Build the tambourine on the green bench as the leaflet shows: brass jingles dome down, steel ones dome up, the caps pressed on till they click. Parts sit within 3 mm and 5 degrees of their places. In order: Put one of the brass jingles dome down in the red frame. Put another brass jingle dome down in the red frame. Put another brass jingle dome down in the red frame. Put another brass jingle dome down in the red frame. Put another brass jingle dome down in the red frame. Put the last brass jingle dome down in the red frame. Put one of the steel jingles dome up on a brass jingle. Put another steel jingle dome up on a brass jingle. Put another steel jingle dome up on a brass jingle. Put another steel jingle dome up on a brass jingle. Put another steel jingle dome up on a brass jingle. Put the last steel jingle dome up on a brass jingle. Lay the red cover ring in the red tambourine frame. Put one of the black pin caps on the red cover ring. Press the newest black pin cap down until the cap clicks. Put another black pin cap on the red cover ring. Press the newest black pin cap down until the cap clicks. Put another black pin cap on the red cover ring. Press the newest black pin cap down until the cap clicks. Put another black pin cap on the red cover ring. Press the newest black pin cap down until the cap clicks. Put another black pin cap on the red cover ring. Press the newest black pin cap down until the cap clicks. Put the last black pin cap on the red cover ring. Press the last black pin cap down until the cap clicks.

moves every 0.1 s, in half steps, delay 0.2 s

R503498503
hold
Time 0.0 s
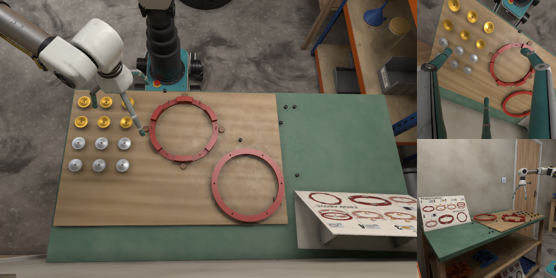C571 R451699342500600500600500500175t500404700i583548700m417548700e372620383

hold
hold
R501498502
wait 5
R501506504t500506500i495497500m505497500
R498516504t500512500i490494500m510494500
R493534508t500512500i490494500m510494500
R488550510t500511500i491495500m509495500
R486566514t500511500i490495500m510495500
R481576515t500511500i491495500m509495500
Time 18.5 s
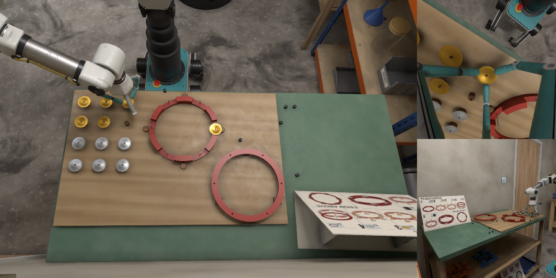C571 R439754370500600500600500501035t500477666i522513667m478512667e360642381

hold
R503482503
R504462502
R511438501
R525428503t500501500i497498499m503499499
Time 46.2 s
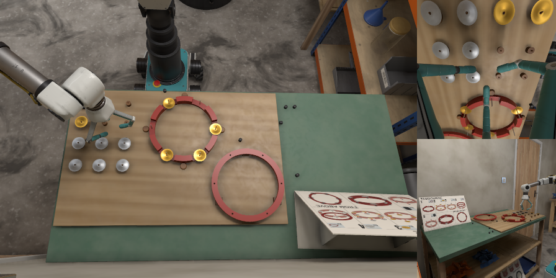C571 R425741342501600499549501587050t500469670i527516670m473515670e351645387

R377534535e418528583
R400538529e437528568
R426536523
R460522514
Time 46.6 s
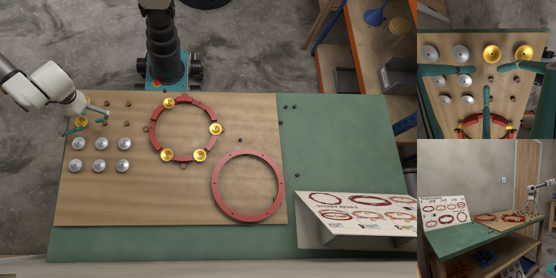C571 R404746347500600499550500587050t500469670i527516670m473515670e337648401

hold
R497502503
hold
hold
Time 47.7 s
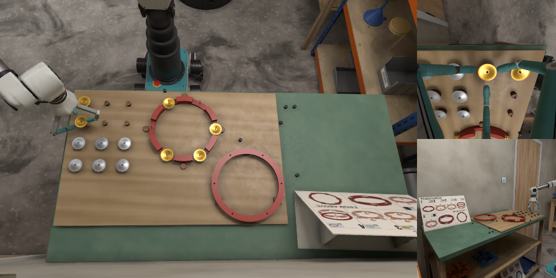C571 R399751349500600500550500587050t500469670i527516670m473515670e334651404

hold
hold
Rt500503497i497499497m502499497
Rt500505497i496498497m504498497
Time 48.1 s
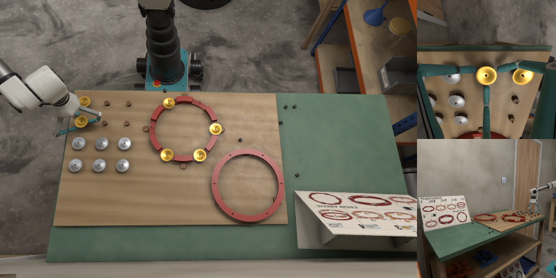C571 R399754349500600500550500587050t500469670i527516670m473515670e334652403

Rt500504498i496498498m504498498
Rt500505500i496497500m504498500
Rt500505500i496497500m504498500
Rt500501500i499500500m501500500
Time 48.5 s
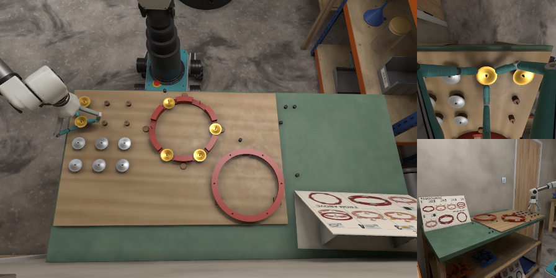C571 R399754349500600500550500587040t500474667i523513668m477513667e334652403

Rt500502498i496498498m503498498
Rt500502498i495498498m504497498
Ri496498498
hold
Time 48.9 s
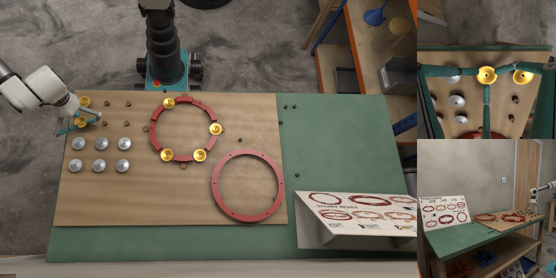C571 R399754349500600500550500587036t500477666i521512667m478512667e334652403

hold
R501480502
R503458503
R512434503
R526426507
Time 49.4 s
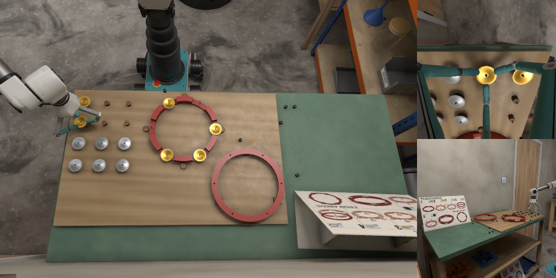C571 R399752349500600500549500587035t500477666i521512667m478512667e334652404

R556440512e519468482
R585462519
R614484527
R631494529
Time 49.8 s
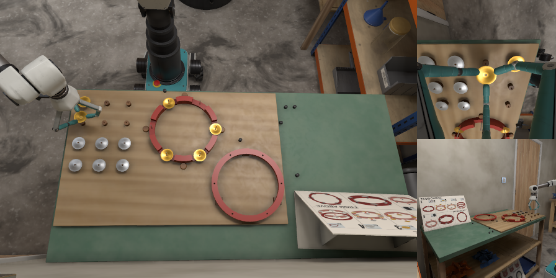C571 R406742351500600499549501587035t500477666i521512667m478512667e337647402

R640500531e581486419
R643500531502500499500e590482420
R643502531
R642502533
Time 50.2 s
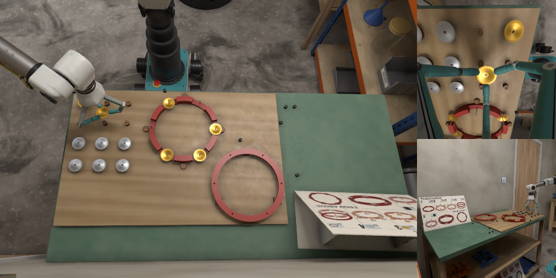C571 R427742355499600500550501587035t500477666i521512667m478512667e350643389

R642502533t500503498m504498498
R642500533
R643500531e617496442
R643502531e625494448
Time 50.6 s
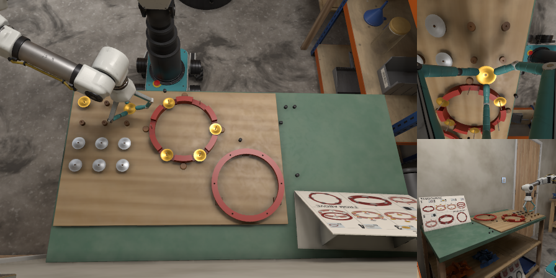C571 R450743360499600500550500587035t500477666i521512667m479512667e368642376

R643502531
R642502533t500503499i496498498m504497498
R642500533
R642500533
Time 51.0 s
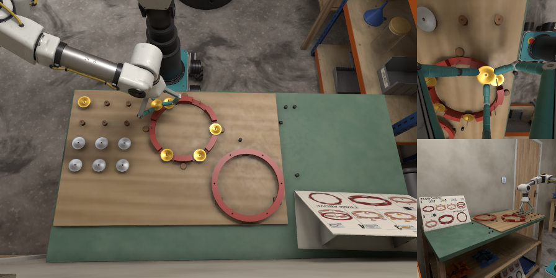C571 R473743364499600500550500587035t500477666i521512667m479512667e390641368

R639502532
R635502530
R612500525
R586500521
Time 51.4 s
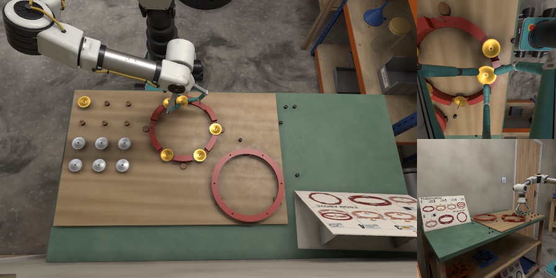C571 R495744369499600501550500587035t500477666i521512667m479512667e411643365

R550498514
R525498508
hold
Rm503496498
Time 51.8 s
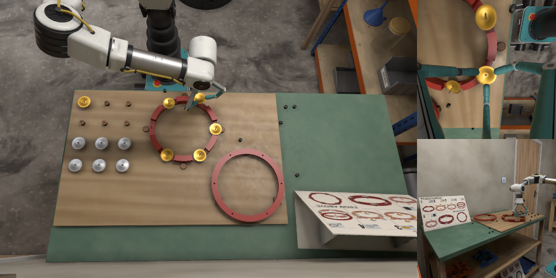C571 R506744371500600500550500587035t500477666i521512667m479512667e422644365

hold
hold
hold
R500502500
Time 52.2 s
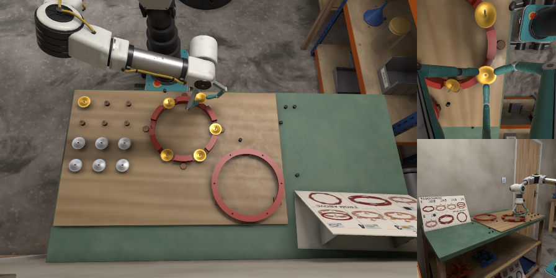C571 R506744371500600500550500587035t500476666i521512667m478512667e422644365

R500506500
R500510500
R502512499
R503512500
R503512500i497497499
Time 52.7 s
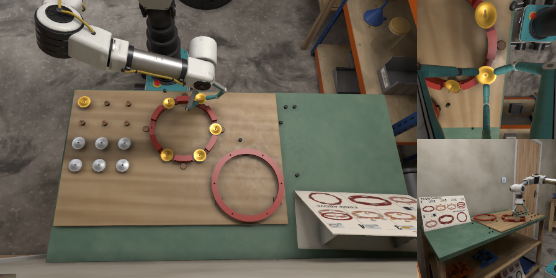C571 R506745371500600500550500587035t500476666i521512667m478512667e422645365

R501512502
R501512502
R501512502
R501496502
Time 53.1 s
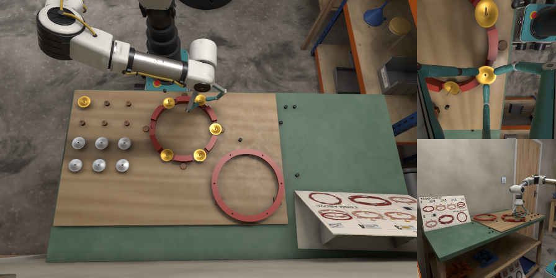C571 R506747371500600500550500587035t500476666i521511667m479512666e422646364

hold
hold
hold
hold
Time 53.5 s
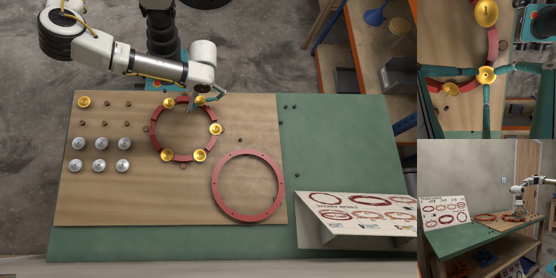C571 R506747371500600500550500587035t500476666i521511667m479512666e422646364

hold
R503492503
R501484502
R501480502
R501478502
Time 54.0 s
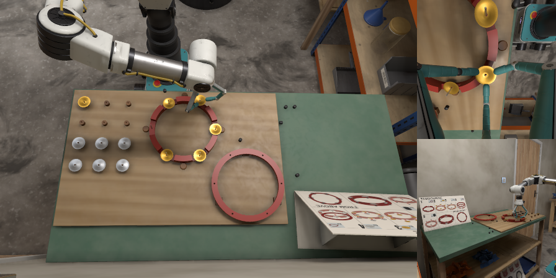C571 R506747371500600500550500587035t500476666i521511667m479512666e422646364

hold
hold
Rm502496499
hold
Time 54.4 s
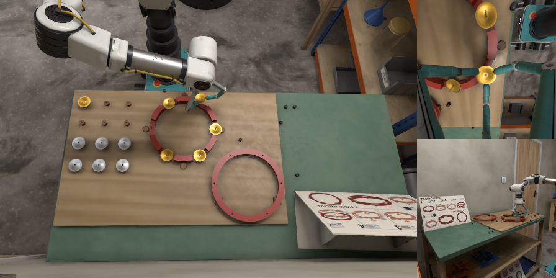C571 R506744371500600500549500587035t500476666i521511667m479512666e421644365

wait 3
R501500502
R503504503
R503508503
R503512503
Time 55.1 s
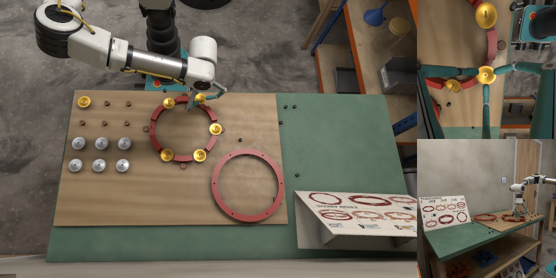C571 R506744371500600500550500587035t500476666i520511667m478511666e421644365

R504512502
R501514502
R501512502
R501514502
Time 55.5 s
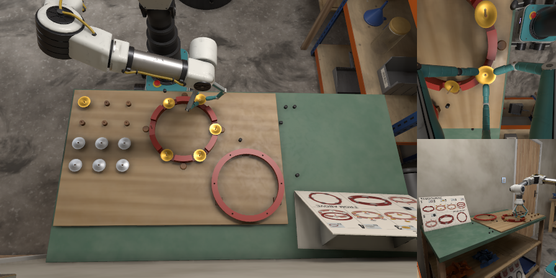C571 R506746371500600500550500587035t500476666i520511667m478511666e422645365

R503512503
R503512503
R503512503i498497498
R501512502
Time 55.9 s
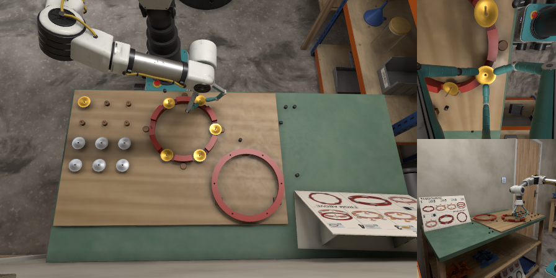C571 R506748371500600500550500587035t500476666i520511667m478511666e422646364

R501514502
R501514502
R501514502
R501512502
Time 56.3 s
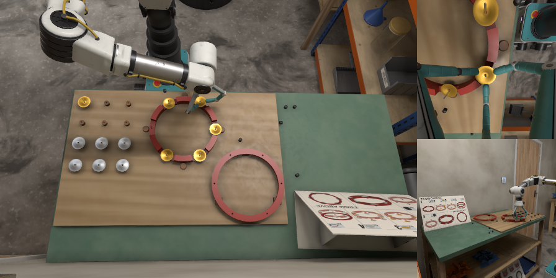C571 R506751371500600500550500587035t500476666i520511667m478511666e423648364

R501512502
R503512503
R503512503
R503512503
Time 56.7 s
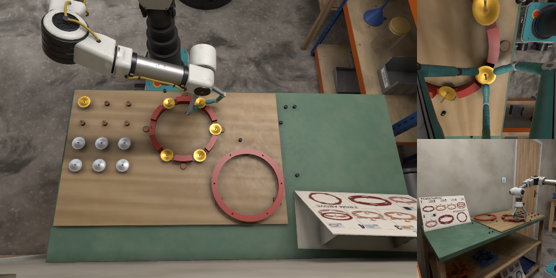C571 R506753371500600500550500587035t500476666i520511667m478511666e423649364

R501510502t500502499i499498499m501499500
Rt500500499i499500500m501500500
Rt500499500i501501500m499500500
Rt500498500i502501500m498501500
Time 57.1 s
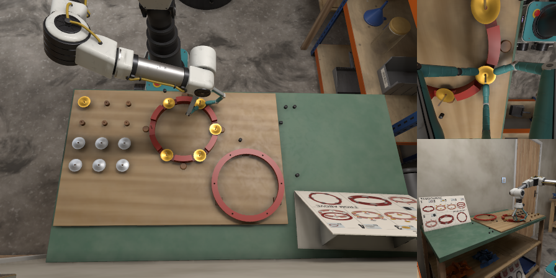C571 R506755371500600500550500587035t500476666i521511667m478511667e423650364

Rt500497501i503502500m497501500
Rt500496500i503502500m497502500
Rt500495505i505503503m496503503
Rt500497503
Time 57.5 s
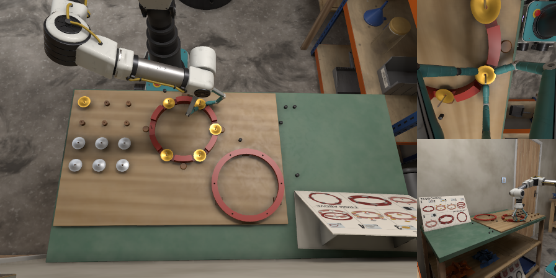C571 R506755371500600500550500587040t500473666i523513667m476512667e423650364

Rt500498503m498502503
hold
hold
hold
R501478502
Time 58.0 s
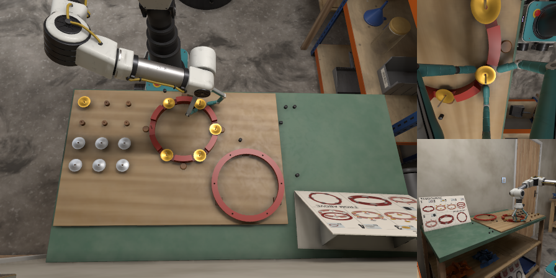C571 R506755371500600500550500587050t500469670i527515670m472515670e423650364

R500458503
R491430502
R474418503
R440430499
R405454499
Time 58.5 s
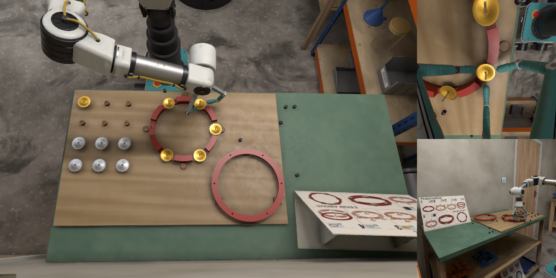C571 R505748371500600500549500587050t500469670i527515670m472515670e420645364

R378478498
R365492498
R361496499e364486522
R362498500
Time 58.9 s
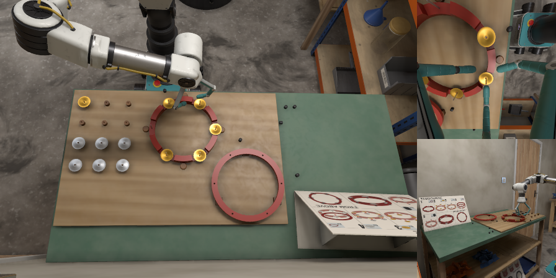C571 R490741371501600500549500587050t500469670i527515670m472515670e402641366

R364498499
R362498500
R361498499
R361498499
